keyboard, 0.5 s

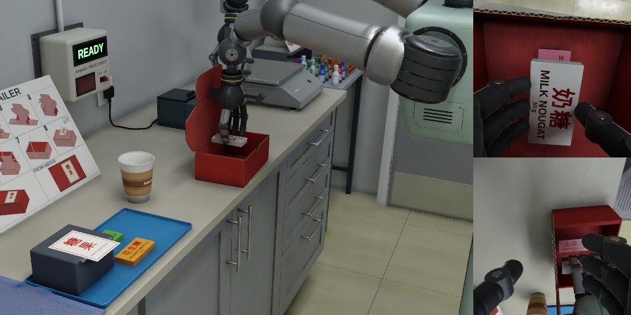R -11 463 1805, -7 97 -25, 94 -2 -34, 56, tips 0 -37 145, 23 36 147, 0 36 147, -23 36 147. L -6 593 1636, -1 100 -1, -35 -1 -94, 41, tips 0 31 145, 23 -28 147, 0 -28 147, -23 -28 147. Base. Camera 1598, 1 37 93, 100 -2 0

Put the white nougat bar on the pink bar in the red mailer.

L> a1 f55 x15
